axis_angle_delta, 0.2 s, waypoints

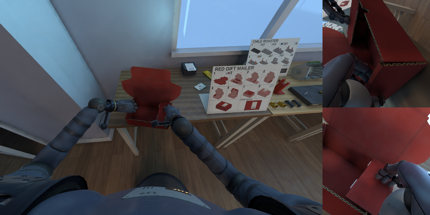R 459 13 879, 21 23 -95, 97 9 23, 86, tips 15 -4 124, 21 97 125, 4 97 125, -13 96 121, -27 97 106. L 521 235 855, 60 8 -80, -8 100 3, 14, tips 13 -32 125, 21 -61 125, 4 -62 126, -14 -63 124, -29 -61 110. Base. Head 5 52. Camera 123 6 1404, 62 5 -79, 9 -100 0

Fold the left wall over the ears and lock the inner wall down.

right position: -0.3 -0.2 -1.6; rotation: -0.03 1.00 -0.06 3.5; gripper: 7.1; thumb: 0.0 -0.1 0.0; index: 0.0 0.0 0.0; middle: -0.1 -1.7 0.0; ring: -0.2 -0.3 0.2; little: 0.0 0.1 0.0
left position: 0.2 0.1 2.0; rotation: -0.09 0.99 -0.13 10.1; gripper: 4.3; thumb: 0.2 1.9 -0.1; index: 0.0 -1.9 0.0; middle: 0.0 -1.6 -0.1; ring: 0.1 -1.9 -0.2; little: 0.1 -2.1 -0.1
base: 0.0 0.0 0.0
